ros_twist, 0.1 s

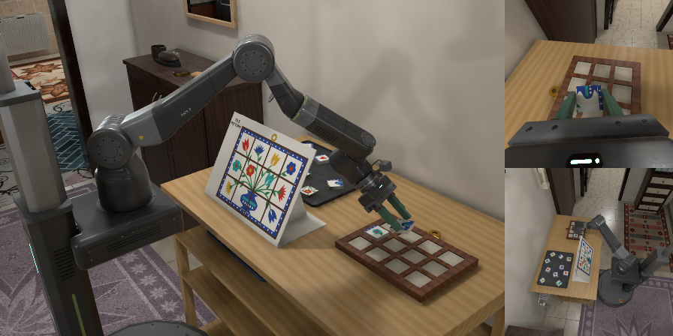R 627 -503 104, 25 -69 -67, -95 -30 -5, 49. Base. Camera -316 -1230 854, 49 75 -45, 82 -57 -6

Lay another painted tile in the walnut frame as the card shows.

twist: {linear: {x: -0.170, y: 0.010, z: -0.076}, angular: {x: 0.36, y: 0.15, z: -0.72}}
gripper: {position: 0.039}
cmd_vel: {linear: {x: 0.000, y: 0.000}, angular: {z: 0.00}}
